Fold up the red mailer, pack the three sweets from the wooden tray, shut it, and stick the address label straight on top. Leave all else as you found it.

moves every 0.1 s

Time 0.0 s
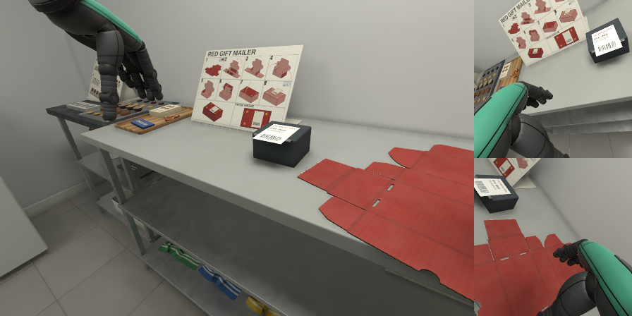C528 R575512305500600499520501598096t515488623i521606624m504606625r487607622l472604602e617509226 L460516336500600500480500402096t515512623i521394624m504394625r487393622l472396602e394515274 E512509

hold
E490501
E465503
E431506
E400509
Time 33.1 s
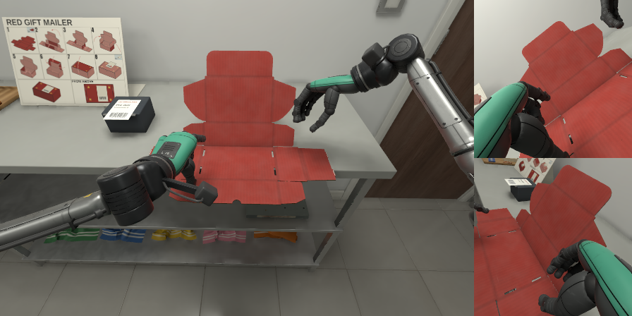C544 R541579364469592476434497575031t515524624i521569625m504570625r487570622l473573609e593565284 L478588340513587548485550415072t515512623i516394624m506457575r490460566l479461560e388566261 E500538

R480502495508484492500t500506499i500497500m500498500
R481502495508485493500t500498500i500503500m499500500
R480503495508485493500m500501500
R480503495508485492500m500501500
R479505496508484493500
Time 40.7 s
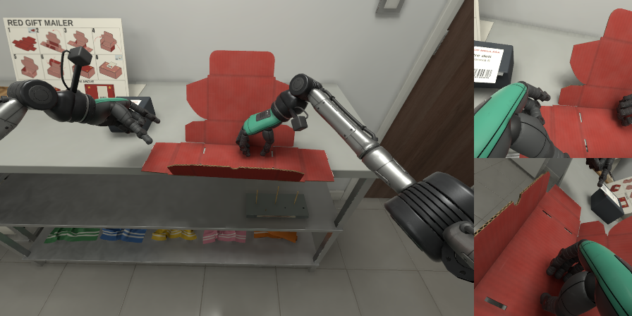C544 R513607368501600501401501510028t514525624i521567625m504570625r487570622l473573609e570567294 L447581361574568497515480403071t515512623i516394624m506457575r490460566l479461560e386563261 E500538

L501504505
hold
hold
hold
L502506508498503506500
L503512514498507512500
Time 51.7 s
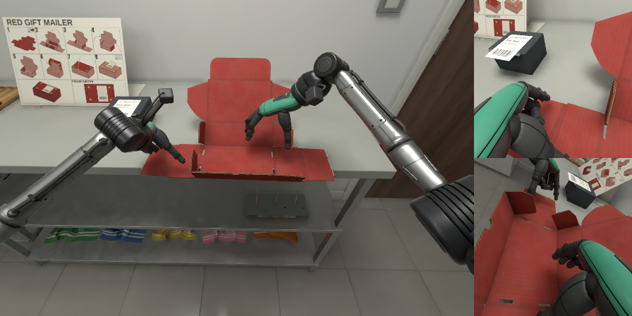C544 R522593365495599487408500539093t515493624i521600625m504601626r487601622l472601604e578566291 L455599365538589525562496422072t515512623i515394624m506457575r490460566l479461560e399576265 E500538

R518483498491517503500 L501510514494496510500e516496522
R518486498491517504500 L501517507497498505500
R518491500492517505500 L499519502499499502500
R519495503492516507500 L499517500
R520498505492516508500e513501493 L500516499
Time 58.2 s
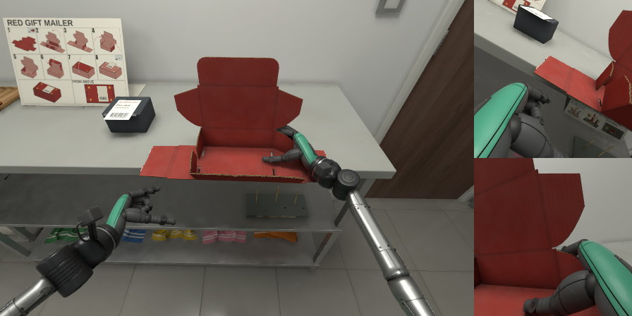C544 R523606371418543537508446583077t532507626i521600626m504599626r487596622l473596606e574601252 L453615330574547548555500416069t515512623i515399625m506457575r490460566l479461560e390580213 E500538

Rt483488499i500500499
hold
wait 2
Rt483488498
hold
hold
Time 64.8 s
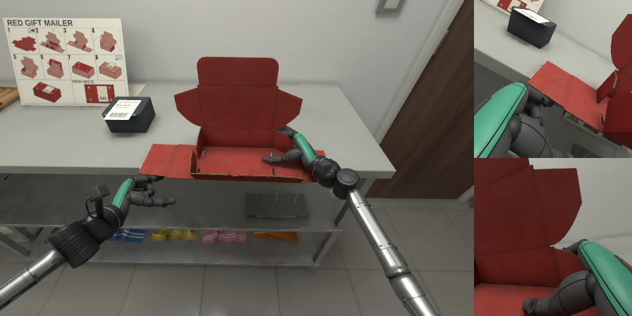C544 R524606372417544535509449586076t534507625i521597627m504600626r487596622l472596606e575600253 L452612340574547548555500416053t515500624i515407627m506457575r490460566l479461560e388579224 E500538

L500476507500501502500t500490501i500501500m500500498r500500499l500500499
L502471507500502505500t501478500i501514501m501500497r500500497l500500497
L505471507501504510500t502467497i502527500m501500497l501500497
L508475505504505513500t501476497i501522498m500500497r500500497
L511480503507505514500t499521500i499483496m500500503r500500502l500500502
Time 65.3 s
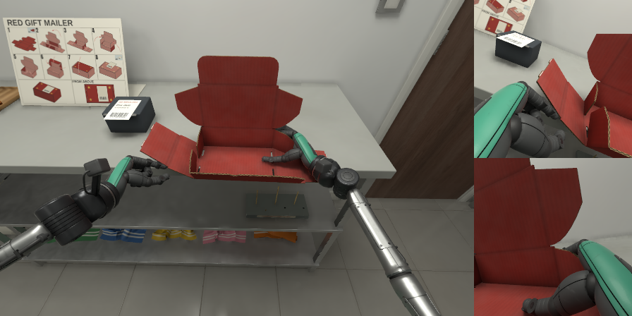C544 R524606372417544535509450586076t534507625i521597627m504600626r487596622l472596606e576600253 L454599342569556546549511414008t516469623i516434628m506457571r490460563l479461557e382571231 E500538

L512487502512504512500i499468494r500500502l500500502
L513494501515502510500i499467493m500500502r500500502
L513498500517500509500i500481493m500499500r500500501l500500501e521531487
L514498500518500508500i500490497e526533485
L516498500517498508500i500497500
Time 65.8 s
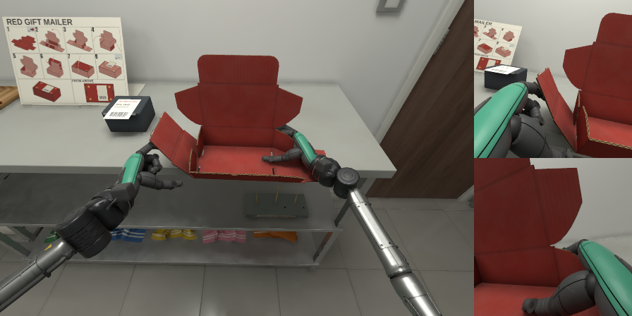C544 R524606372417544535509450586076t534507625i521597627m504600626r487596622l472596606e576600253 L460595343560553560543543420059t515499624i514394620m506456574r490460566l478461559e390582227 E500538

L518497500515495509500i501502502
L521497500513491509500i501506503
L522497499512489508500i501508503
L520496501509491507500i501509503
L515495505504495506500i501509503
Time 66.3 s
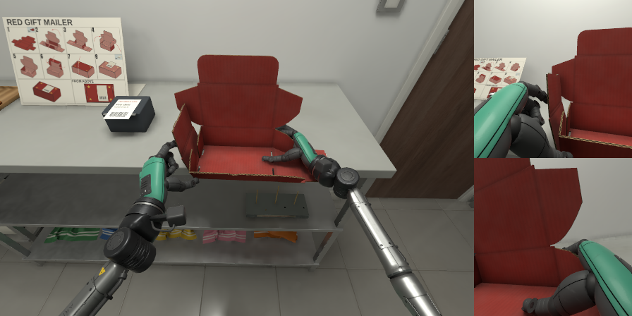C544 R523606372417544535509450586076t534508625i521597627m504600626r487596622l472596606e576600253 L470592343542547578545564437055t515499624i514402624m506456574r490460566l478461560e412599221 E500538

L509494510499500505500i501508502
L504494512495504503500i501506502
L502494513493506503500i501504501
L502493513493507503500
L502493514493507503500
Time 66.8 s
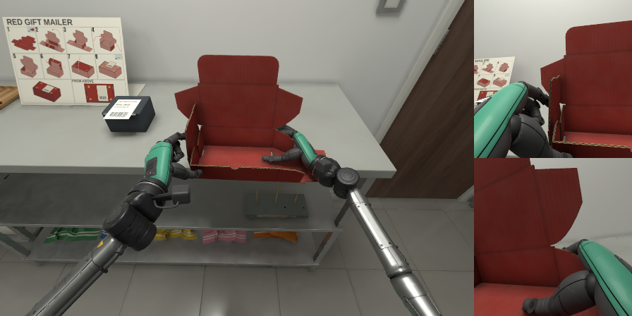C544 R524606372417544535509450586076t534508625i521598627m504600626r487596622l472596606e576600253 L472589348545556570536560429053t514501624i515409626m506456574r490460566l478461560e407596232 E500538

L501494513493506503500t501498500
L500496509495504502500i501500500
Li501499500
Lt501497501
Li500498500
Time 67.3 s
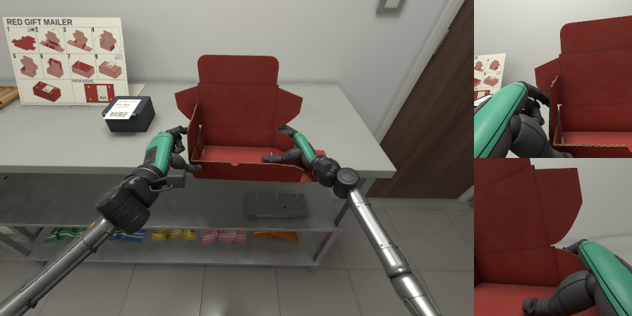C544 R524606372417544535509450586076t534508625i521598627m504600626r487596622l472596606e576600253 L472588350547560565531557424053t515500624i516409626m506456574r490460566l478461560e401591239 E500538

R498510501 L501500502500501500500t501497501
R498511501 L503500502501506504500
R498512501500500497500 L506500503501511509500
R498512501499500497500 L506499504501514512500t501497500i500502500
R498512501499500498500 L506499504501515512500t500493500i500507500m500500498r500499498l501500498
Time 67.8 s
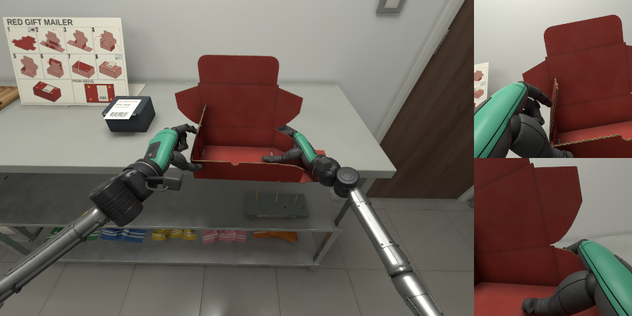C544 R524607372417545534509451587076t534508625i521598627m504600626r487596622l472596606e577600254 L475587351548565558512561422051t516499625i514408626m506456574r490460566l478461559e396585244 E500538

R498513501499500498500m500501500r500503500l500502499 L507499504501515512500m500500497r500500497
R497513501t481486500r500506500l500505498 L507499504499515512500t499493500i501507500m500500497r500500497l501500497
R497513501t484483499i500503499 L507501504496513513500m500500497r500500497e483463525
Rt481480498 L506503505493510514500t500496500i501503500m500500497l500500498
Rt477477496 L506503505491509514500t500498500i501501500r500499498l500499498
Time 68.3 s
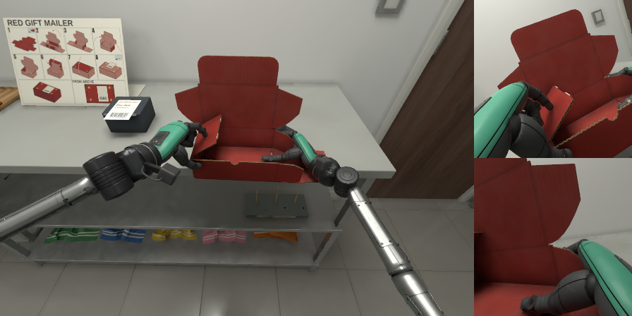C544 R524607372417545534509452587076t536508626i521597627m504601626r487601622l472601604e577599254 L478588351543579544480556419045t515495624i514414625m507456569r490460561l479460556e387569255 E500538

Rt471474494 L506504505490508514500i501499500m500501500r500499500l500499500
Rt468472493 L506505505489507514500t500499500m500500501r500499501l500500501
Rt466470491 L506505504488506514500i501499500m500500502r500500502
Rt463469489 L505506504486505514500t499500500i500499500m500500502r500500502l500501501
Rt465466487 L505507504485503513500t499498500i500501500m500500502l501501501
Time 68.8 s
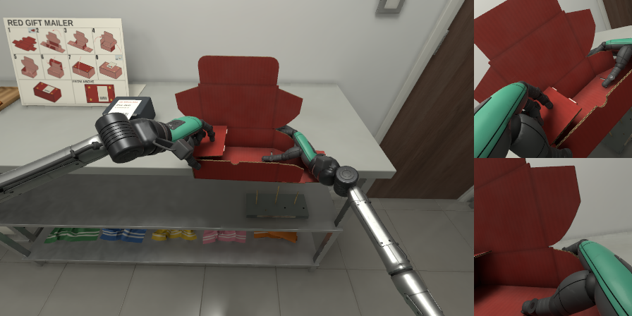C544 R524606373417544534510453587079t533505626i521597627m504601626r487601622l472601604e577599255 L480590352525594522460531414046t515495624i515412625m507456571r490459563l478461557e389560268 E500538

Rt462466485 L504507505485499512500t499503500i500496500m500500502r500500502l501500502
R498516499501499496500t458465483 L502507506485497512500t500498500i501502500
Rt459464482 L500507505487497511500t500498500l500500501e517492522
Rt459463480 L498507504489499510500m500500501
Rt457464480 L495506501493505508500
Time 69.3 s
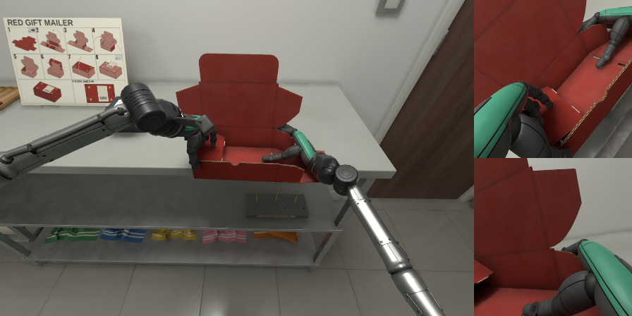C544 R523606373417544534511453588082t531502625i521597627m504601626r487601622l472601604e577599255 L480593352507600501459503409046t516494624i515411625m506456573r490459564l479461558e397556279 E500538

Rt457465480 L493505499496513506500i500503501
L492503501498517504500t500504500i500497501
L493502504498518503500t500503500i500500501m500500501r500500502l500500501
L493502507498518504500t500505500i499498500
R499519496 L494501509498519504500i499498500
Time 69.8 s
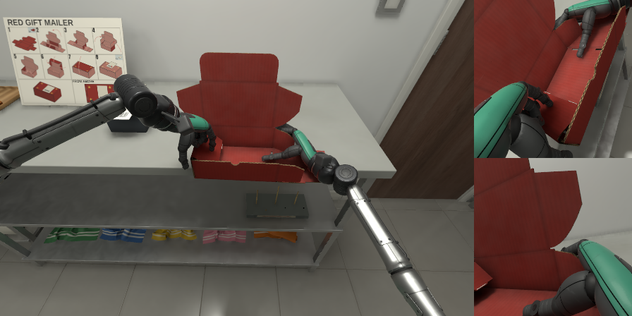C544 R523605373417544534512453588083t530501626i521598627m504601626r487601622l472601604e577599255 L476594353498600497433496426051t515498625i516408626m506456574r490459566l478461559e398554280 E500538

L495501510497519504500m500500501
L495500509497517504500
L497501507499511503500
L499501504
Li499502500
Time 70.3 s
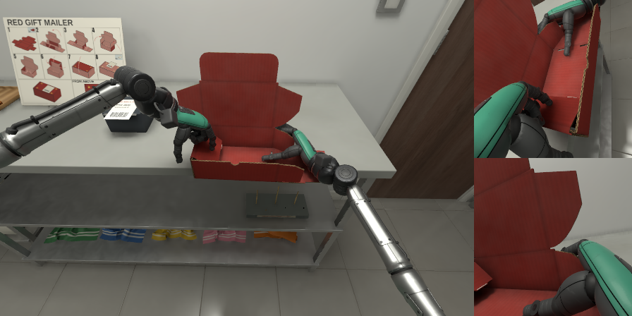C544 R523605373417544534512453588083t530501626i521598627m504601626r487601622l472601604e577599255 L474594355493600495419492441053t515499625i516405626m506456574r490459566l478461559e401553283 E500538

Li498502499
L500501503499501501500t500498500i499502500
L501502505498507503500t500496500i500506500
R499518496503498495500 L502502508498513505500t500496500i500507501
R499517496 L503503510498516506500t500496500i500506500
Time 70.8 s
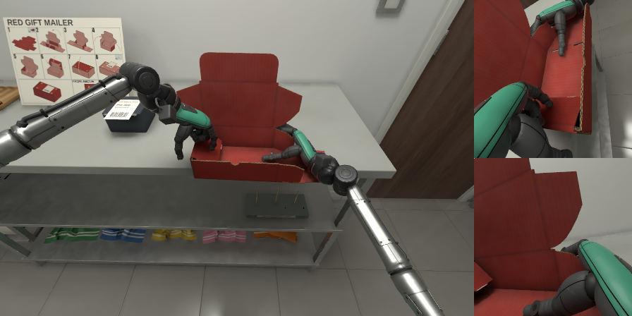C544 R523605373417543535512453587083t529501626i521598627m504601626r487601622l472601604e577599255 L474594357488599495413487452047t515495625i515410625m506456574r490459566l478461559e404553286 E500538

R499517496503498495500 L503503510497517507500t500496500i500506500
R499517496503498494500i501504499 L502503510497518507500t500496500i500505500
R499517496503498494500i501505498 L503503509497518506500t500496500i499500500e521491514
R500517496503498495500 L503503509498518506500t500496500
Ri500503498 L503502509498517507500
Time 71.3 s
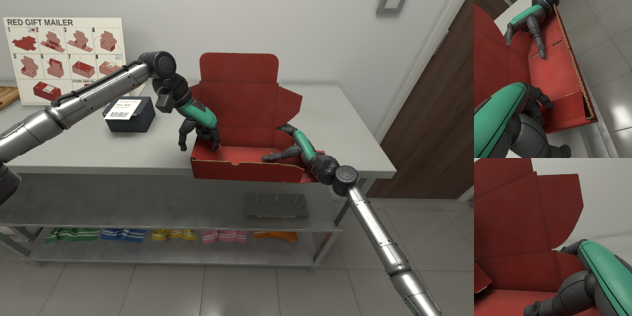C544 R523605373417543536512451586084t528501626i521600626m504601626r487601622l472601604e577599254 L475595361476597497405475483040t515489625i515412625m506456574r490459566l478461559e414549293 E500538

Rt459466480i500505498 L503503508498514507500t500497500
Ri500505497 L504503506499510507500t500497500
Ri500506497 L504504504499507507500t500497500
Ri501507496 L504503503499504506500t500497500
Ri501508496 L505504502500503506500
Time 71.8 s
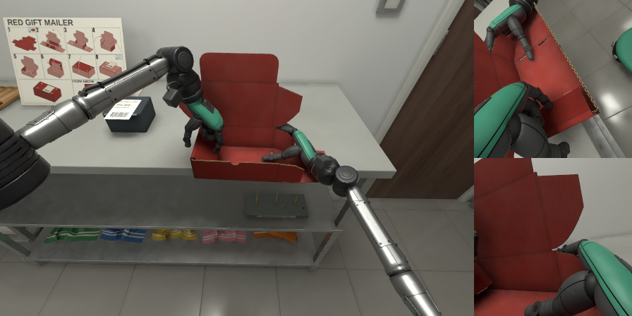C544 R523605373417543535512451586086t527501626i521605624m504601626r487601622l472601604e576600254 L476596363465594499406465497036t515485625i515412625m506456574r490459566l478461559e424547297 E500538

R500518498t460465479i500501498 L505504501500502506500t500497500
Ri500496502 L505504501500502507500
Ri500494503 L504503502500502506500t500498500
Ri500496502 L503504502500502505500t500497500
hold
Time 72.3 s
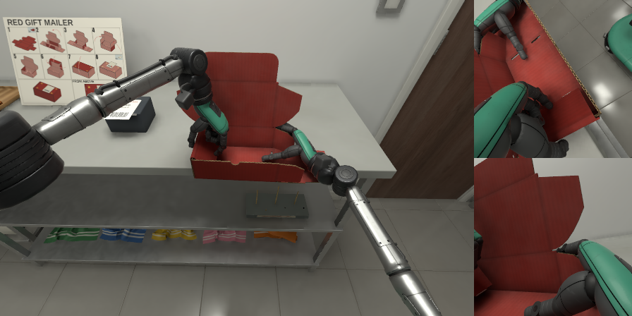C544 R523604373417543536512451586086t527500626i521602625m504601626r487601622l472601604e576600254 L478597362456590501410456501033t515482625i514412625m506456574r490459566l478461559e428546299 E500538

L499504502499500503500t500497500
Lt500497500
L499504502500500502500
L499503502500500502500t500497500
L498504502500500502500t500497500
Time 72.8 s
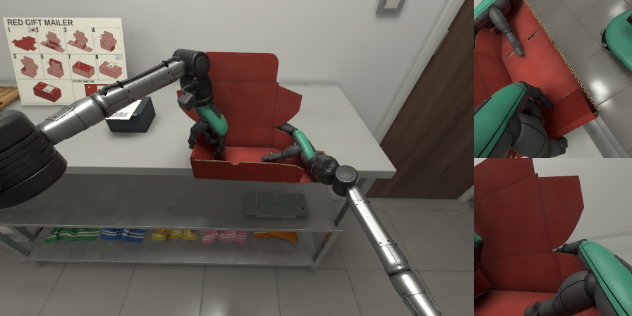C544 R523604373417543536512451586086t527500626i521602625m504601626r487601622l472601604e576600254 L477598362453588501412453501029t515478625i514412625m506456574r490459566l478461559e429546299 E500538

Rt460467480 Lt500497500
L498503502500500500500t500497500
L498502502500500498500t500497500
L498501502500500497500t500494498i501509500m500500499r500500499
L498500502499500496500m500500498r500500498l501500499
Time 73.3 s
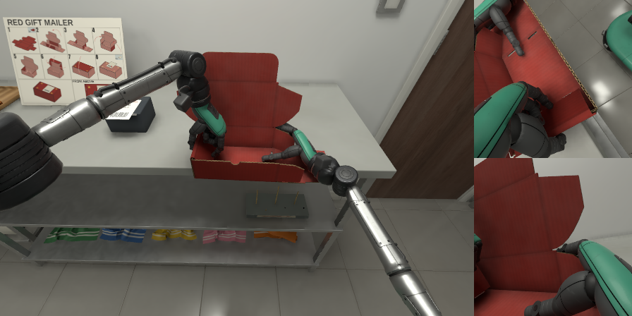C544 R523604373417543535512451586085t527501626i521602625m504601626r487601622l472601604e576600254 L476598362455589501411455501022t515472624i515415625m506456574r490459566l479461559e428546298 E500538

L497500502499500495500t500496499i501509500m500500497r500500497l501500498
L497500502500500495500t500497500i500507500
L497500502500500495500i500507500
L497500502500500494500t500497500m500500499
L497500502499500493500t500497500i501507500
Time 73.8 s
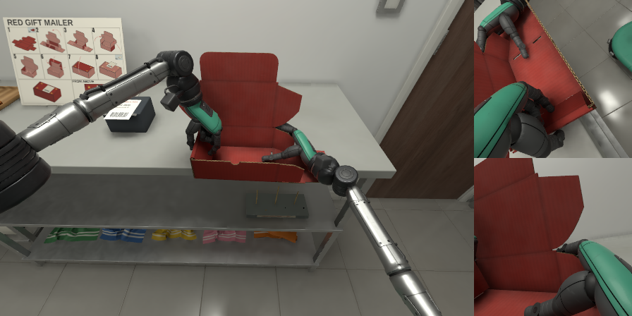C544 R523604373417543535512451586085t527501626i521602625m504601626r487601622l472601604e576600254 L475598362465594501406465501014t515468623i515420625m506456571r490459563l479461557e424548297 E500538

L497500502499500493500t500497500l500500499
L498500502500500494500t500497499i501507499
L499500502500500497500r500500499
L500501502t500498500i500506500
Rt461467480 Li500505500
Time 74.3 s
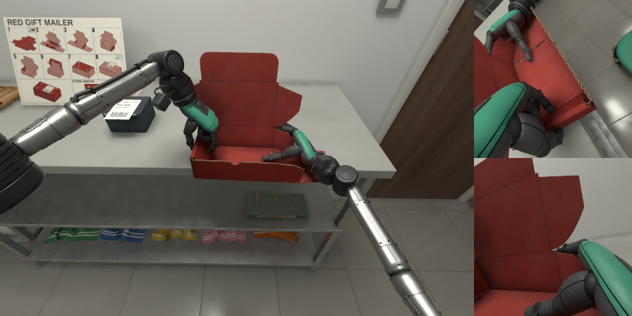C544 R523604373417543535511451586086t527501626i521602625m504601626r487601622l472601604e576600254 L474597362471596501404471501010t515465623i515423625m507456571r490460563l479461556e421549296 E500538

R501501502500500500500 Lt500498500
Lt500497499i500506499
Lt500496499
Rt469480483
Rt470481485 Lt500496499i501507499
